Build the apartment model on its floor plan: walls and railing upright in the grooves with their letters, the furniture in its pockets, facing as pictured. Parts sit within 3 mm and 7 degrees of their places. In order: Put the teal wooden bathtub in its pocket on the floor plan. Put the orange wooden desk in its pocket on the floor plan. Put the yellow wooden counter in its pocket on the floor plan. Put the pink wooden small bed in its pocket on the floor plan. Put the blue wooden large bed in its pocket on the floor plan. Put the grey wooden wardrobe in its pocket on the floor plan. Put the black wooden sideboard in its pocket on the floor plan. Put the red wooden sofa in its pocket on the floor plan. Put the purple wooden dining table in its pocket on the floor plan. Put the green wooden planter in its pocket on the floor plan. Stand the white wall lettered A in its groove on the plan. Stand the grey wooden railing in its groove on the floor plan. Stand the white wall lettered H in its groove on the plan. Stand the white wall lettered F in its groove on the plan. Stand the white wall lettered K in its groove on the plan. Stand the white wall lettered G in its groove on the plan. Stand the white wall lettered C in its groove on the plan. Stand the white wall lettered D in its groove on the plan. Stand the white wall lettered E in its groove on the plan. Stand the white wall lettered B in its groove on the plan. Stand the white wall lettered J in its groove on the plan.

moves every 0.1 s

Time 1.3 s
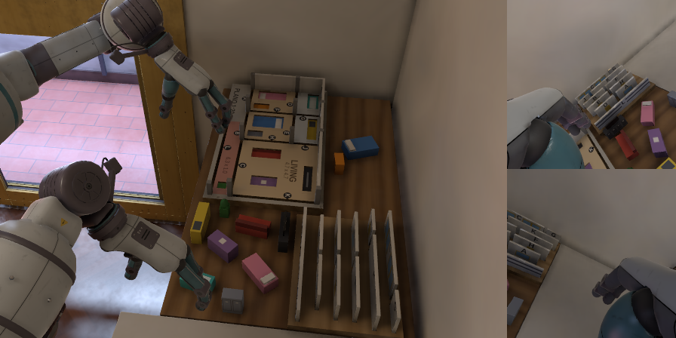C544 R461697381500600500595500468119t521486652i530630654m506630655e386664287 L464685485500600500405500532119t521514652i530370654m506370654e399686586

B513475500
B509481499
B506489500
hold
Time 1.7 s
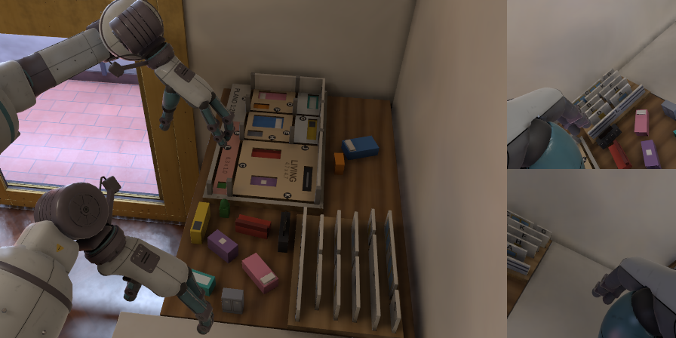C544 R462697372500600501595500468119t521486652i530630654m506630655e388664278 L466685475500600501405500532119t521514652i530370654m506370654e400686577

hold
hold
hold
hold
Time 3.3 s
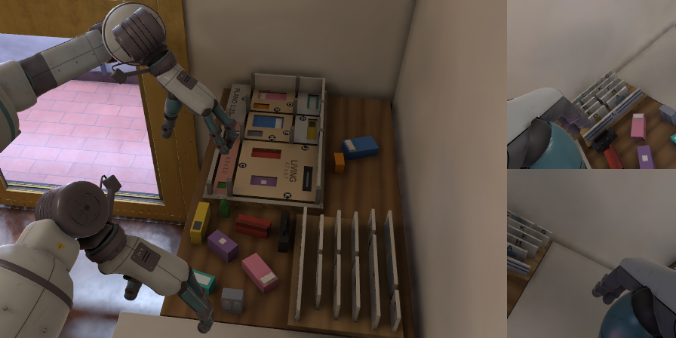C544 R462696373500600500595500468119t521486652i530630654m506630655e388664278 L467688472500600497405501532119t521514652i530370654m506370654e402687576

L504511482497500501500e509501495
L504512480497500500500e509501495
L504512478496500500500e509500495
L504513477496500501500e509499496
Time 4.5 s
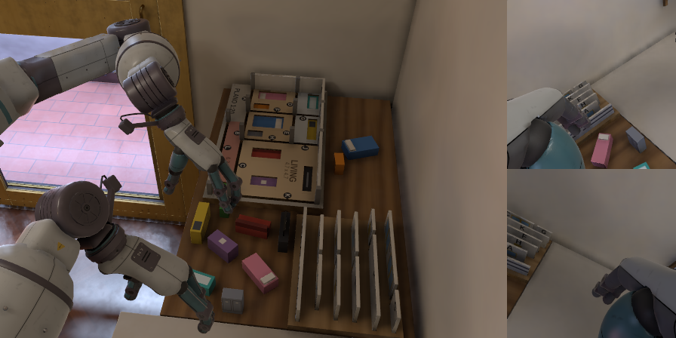C544 R462696373500600500595500468119t521486652i530630654m506630655e388664278 L470705443495598483406501533119t521514652i530370654m506370654e416685568

L497515479497501501500e509493495
L497515480497501501500e509492494
L497514482497501501500e508493495
L496513484e507493497
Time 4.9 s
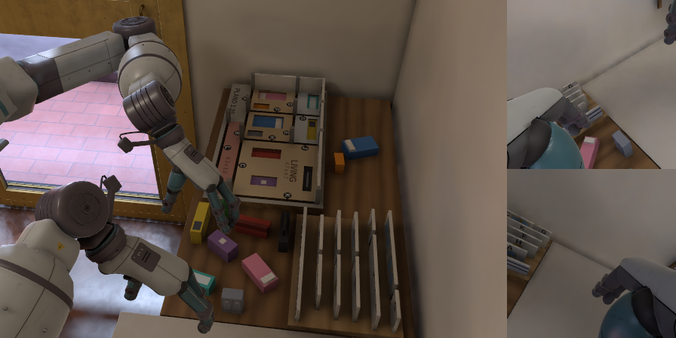C544 R462696373500600500595500468119t521486652i530630654m506630655e388664278 L469711435494598480406501534119t521514652i530370654m506370654e420682565

L496513487498501501500e506494495
L497511488e506492497
L497510490498500501500e505492496
L497509492e504494497
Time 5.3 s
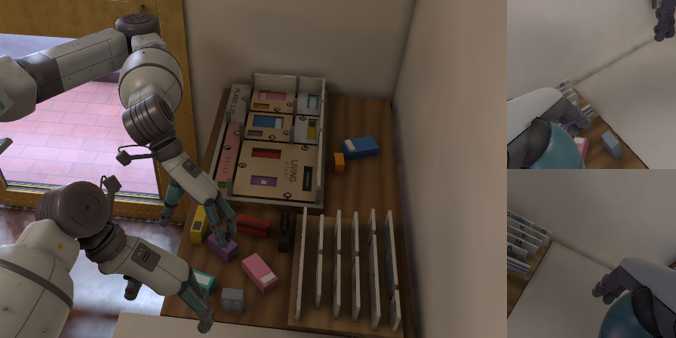C544 R462697373500600500595500468119t521486652i530630654m506630655e388664278 L468716430492597478406501535119t521514652i530370654m506370654e422680564

L497507493499500501500e504496497
L498506495e503496499
L499504496e503497498
L499503498e501498500
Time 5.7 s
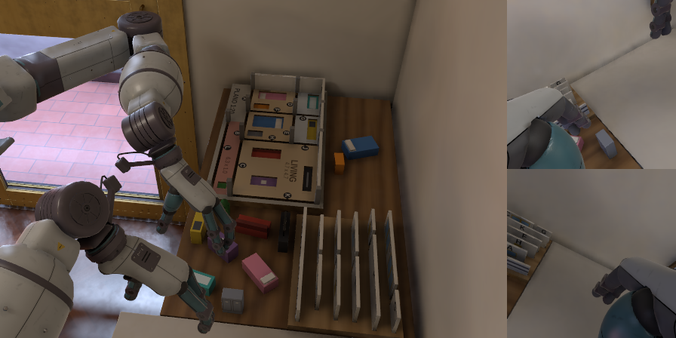C544 R462696373500600500595500468119t521486652i530630654m506630655e388664278 L467718427492597477406500535119t521514652i530370654m506370654e424678563

hold
hold
hold
hold
Li498500500m500510500
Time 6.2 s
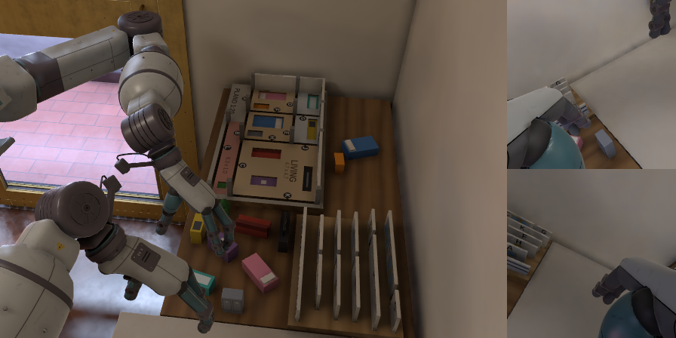C544 R462696373500600500595500468119t521486652i530630654m506630655e388664278 L467719427492597477406500535119t521514652i530370654m506370654e424678563

Li496500500m500537493
Li493500499m501564468
Li494500499m502560450
Lm503535449
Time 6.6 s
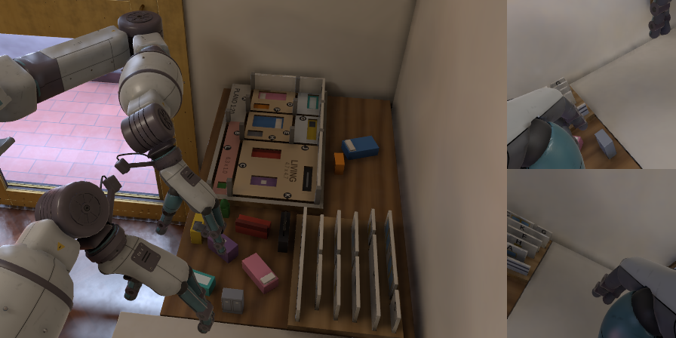C544 R462696373500600500595500468119t521486652i530630654m506630655e388664278 L467719427492597477406500535088t521514652i523371653m507440614e424678563

hold
hold
Lm500501496
hold
R499500496 L500504499t500497501i499511502
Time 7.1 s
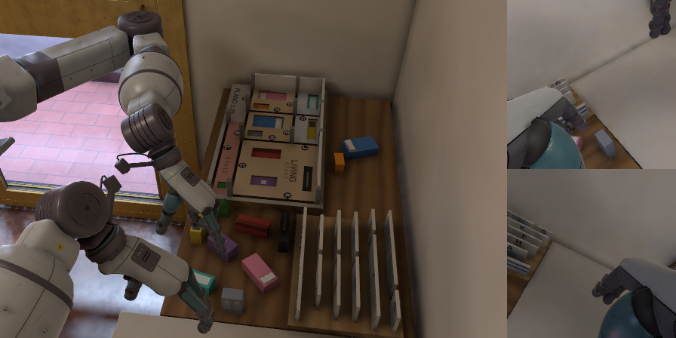C544 R462696373500600500595500468119t521486652i530630654m506630655e388664278 L467719427492597477406500535085t521514652i522371653m508446593e424678563

R496500489500501500500 L500511499t500493501i499512502
R493500480500502500500 L500521500500501500500t500490501i500510501
R491499471499504500500 L499531500t500490500i500506500
R490499470499504500500e476499483 L499538500i500505500
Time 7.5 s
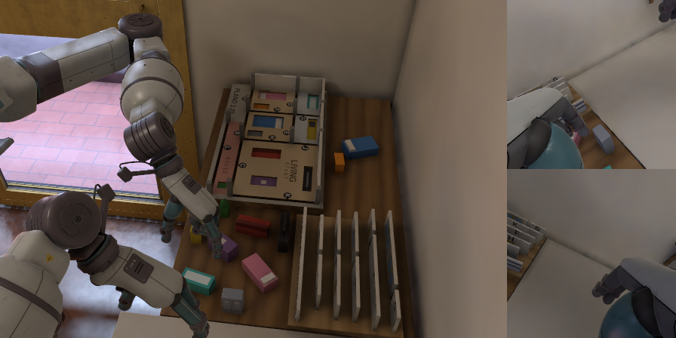C544 R460696366501600500594499466119t521486652i530630654m506630655e382665274 L467726427491597477407500536068t522503653i521384654m508446593e423680563

R492500476e479498486 L499540499499500501500t500495500
R495500485500501500500 L500535500i500503500
L500526500t500496500i500501500
R500500499 L500515501
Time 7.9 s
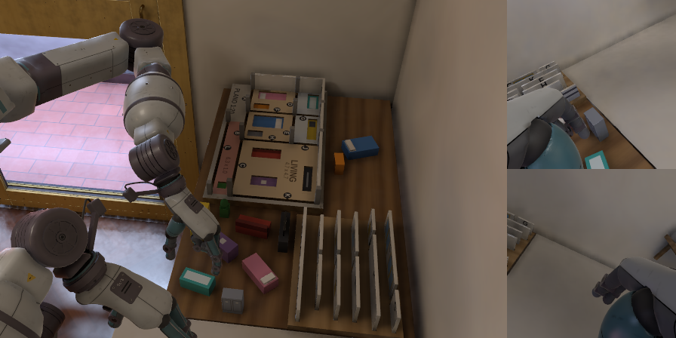C544 R458696358501600500593499463119t521486652i530630654m506630655e376664269 L467740427490597477407499536061t522498653i521388654m508446593e422685563

L500506500
hold
hold
hold
L502504500501500499500
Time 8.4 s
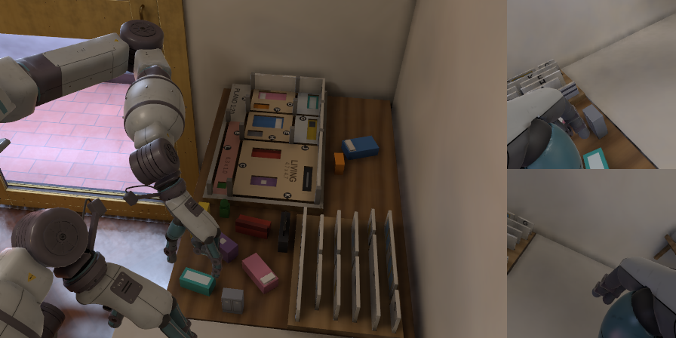C544 R458696358501600499593499463119t521486652i530630654m506630655e376664269 L467742427491597476407500536059t522496653i521388654m508446593e422686563

L504509500
L504516500
L502520501
L500522501e499505500
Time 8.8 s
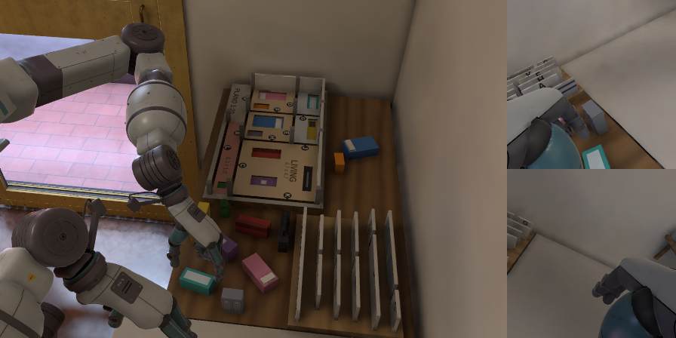C544 R458696358501600499593499463119t521486652i530630654m506630655e376664269 L468747427491597477407500536059t522496653i521388654m508446593e422688562

L500522500t500497500i500503500e500505499
L500517500t500494500i500506500e500504499
L499513500t500494500i500509500
L500506500t500494500i500506500
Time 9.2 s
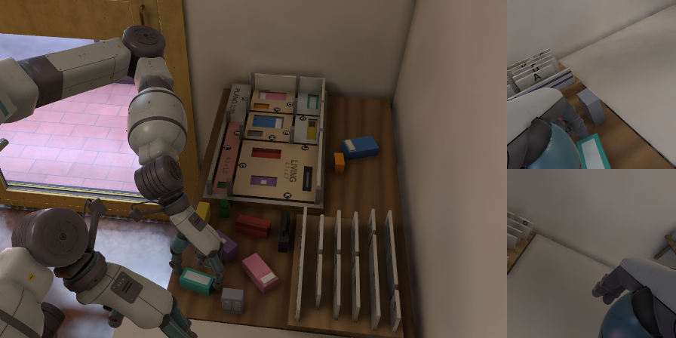C544 R458696358501600499593499463119t521486652i530630654m506630655e376664269 L468754427491597477407500536052t522492653i521393654m508446593e422689562

Lt500495500i500506500
L500500500t500499500i500501500
Lt500492500i501508500m500500499
Lt500484499i501516499m500500496
Lt501478498i502522498
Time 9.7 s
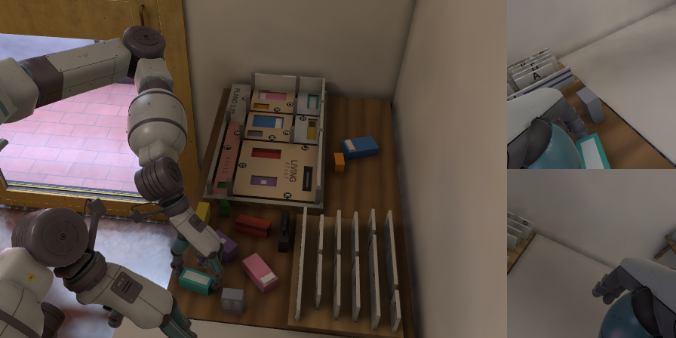C544 R458696358501600499593499463119t521486652i530630654m506630655e376664269 L468755427491597477407500536046t521488653i521397654m508446590e422690562

Lm501500496
L500496500i502522498m501500496
L500489500t501481499i503520499m500500496
L503479505500498500500t500482499i502518499m500500496
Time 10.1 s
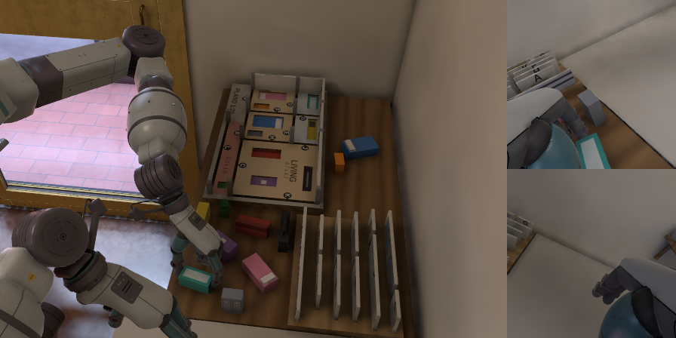C544 R458696359501600499593499463119t521486652i530630654m506630655e376664269 L468752427491597477407500536046t522488653i522398655m509446585e422689562

L506470513500496500500t500483499i502517499m500500496
L512467525500492500500t500484499i501516498m500500496
L518469537499488501500t501484499i501516499m500500496
L522476547499485501500m500499497
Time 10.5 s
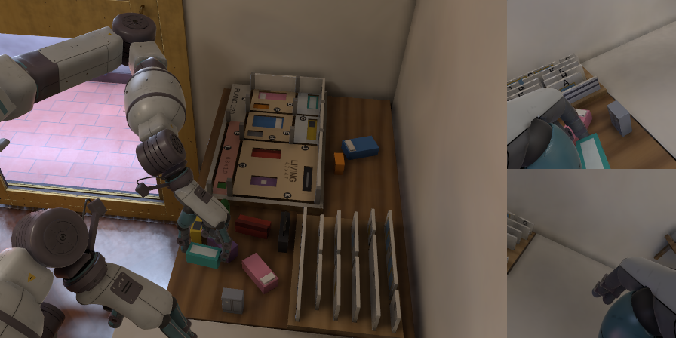C544 R458696358501600500593499463119t521486652i530630654m506630655e376664269 L473740438494597475403500523046t521488653i521398655m509446580e417683567

L524482552500484501500t501485499i502515499
L525488553500483501500m500499499
L526492553500483501500
L525494553499483501500
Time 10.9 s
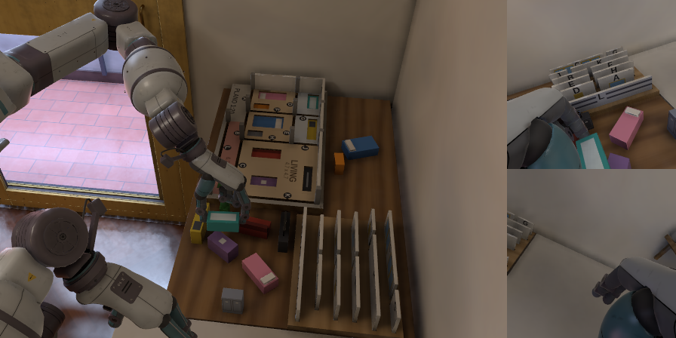C544 R458696358501600500593499463119t521486652i530630654m506630655e376664269 L483735459498596473400499500047t521488653i521398655m509444579e405675576

L525495554499483501500
L525495554500483501500
L526495554500483501500
L525496553500483501500
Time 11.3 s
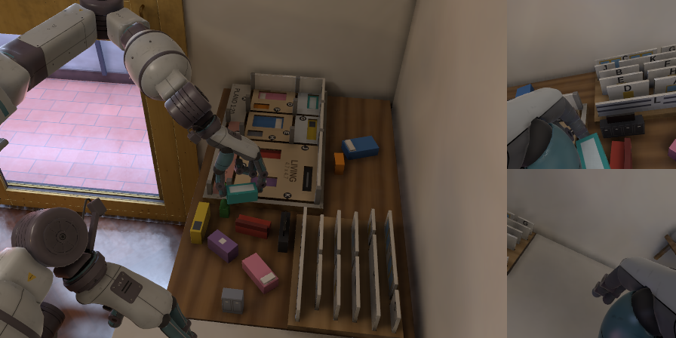C544 R458696359501600500593499463119t521486652i530630654m506630655e376664269 L494733481503596472403496477047t521488653i521398655m509444579e395669581

L525496554499483500500
L525495554499483500500
L525495554500483500500
L525495553500483501500
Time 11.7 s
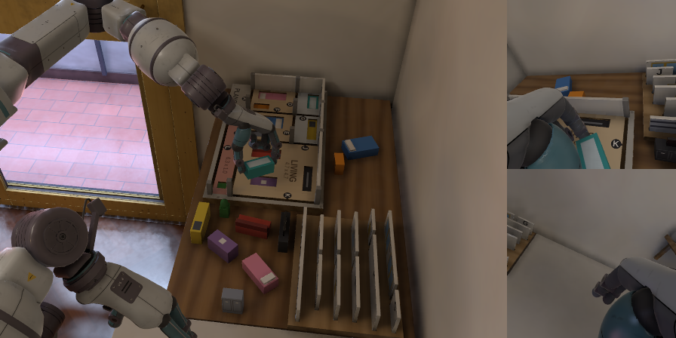C544 R458696359501600499593499463119t521486652i530630654m506630655e376664269 L504731503509596472411495455047t521488653i521398655m509444579e389666583

Re499500500 L525496553499483501500e494500502
L525496554499483500500
L526495555499482500500
L526495556500482500500
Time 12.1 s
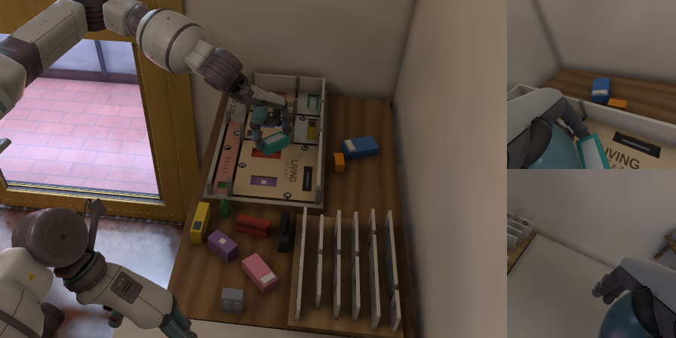C544 R458696359501600499593499463119t521486652i530630654m506630655e376664269 L514729525514595472424493435047t521488653i521398655m509444579e387665584

L525495552500483500500
L525495553500483500500
L525495553499483500500
L525495553499483499500
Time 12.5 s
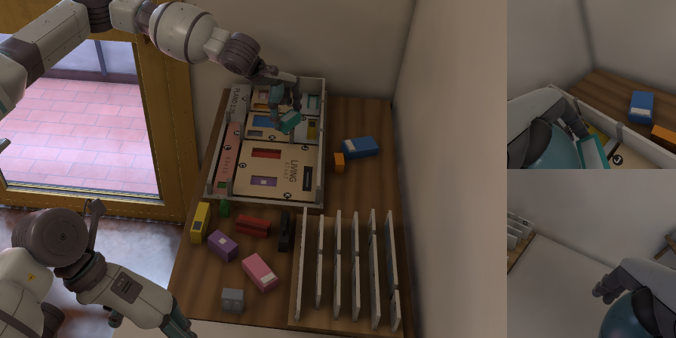C544 R458696358501600499593499463119t521486652i530630654m506630655e376664269 L524727546520595474441491420047t521488653i521398655m509444579e390666583

L526495552500483499500
L526496553500483499500
L526497553500483499500
L525500553500483500500
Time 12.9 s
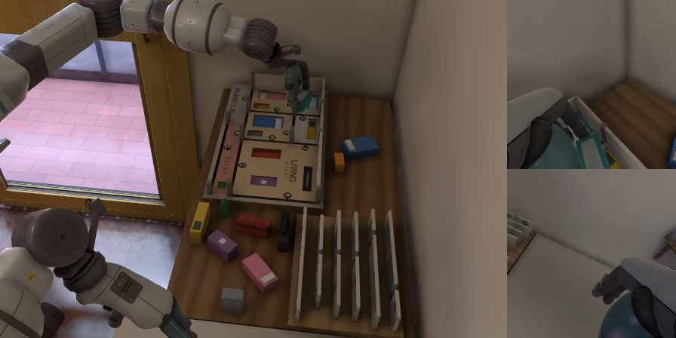C544 R458696358501600499593499463119t521486652i530630654m506630655e376664269 L534726568526594478461490408047t521488653i521398655m509444579e395669581

L525502552500483499500
L525509550500483499500e525508488
L523517546500484499500e525508486
L520525538500487499500e524510486
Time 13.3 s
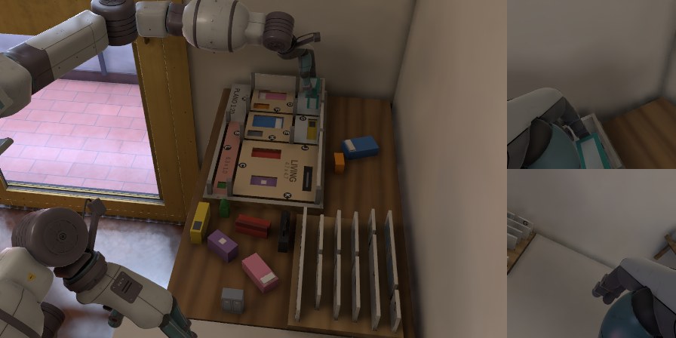C544 R458696359501600499593499463119t521486652i530630654m506630655e376664269 L543730588531594482482487402047t521488653i521398655m509444579e405672576

L513535525500491499500
L506537511t502485500i501515499
L502531504
L500519500
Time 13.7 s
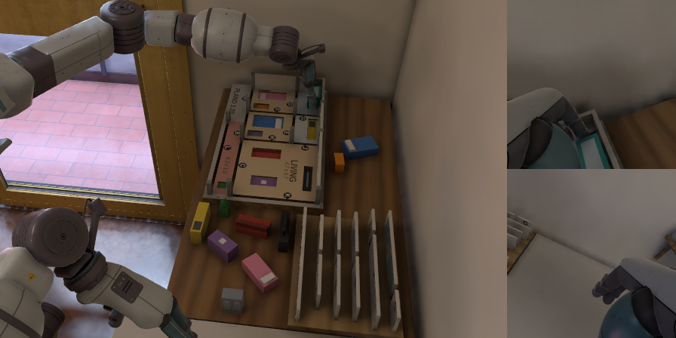C544 R458696359501600499593499463119t521486652i530630654m506630655e376664269 L546743593532593484487487402047t521488653i521398655m509444579e409676573

L500509499t503483499i502516499
Lt502481498i502518498
Li502519498
hold
Lt502482499i502518499
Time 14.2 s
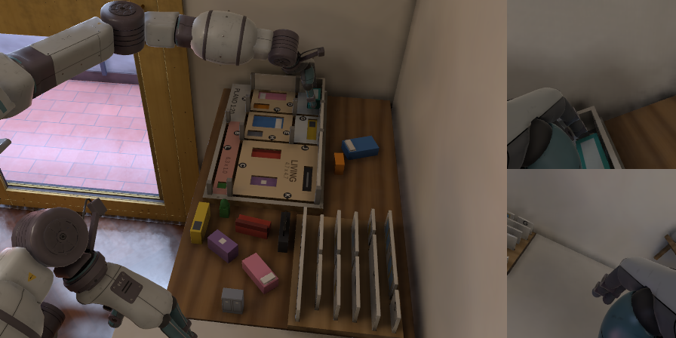C544 R458696359501600499593499463119t521486652i530630654m506630655e376664269 L546744593532593484487488402047t522488653i521398654m509444579e410677573

L499502499t502483499i502517499
L499504500t502484499i502516499
L498506500499499499500i502516499
L498506501
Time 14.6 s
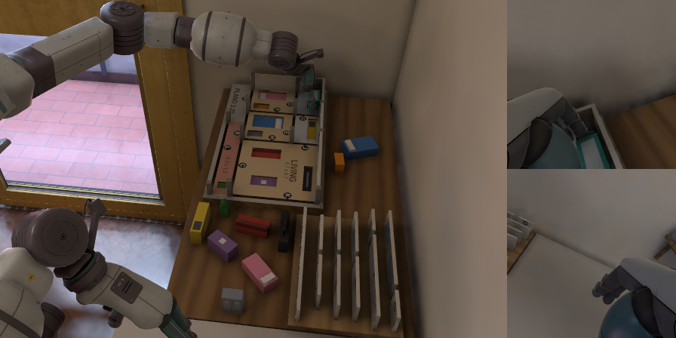C544 R458696358501600499593499463119t521486652i530630654m506630655e376664269 L545746592533593484488487402047t522488653i521397655m509444579e409677573

L498506501t501484499
L499506500
L499505500
L499504500
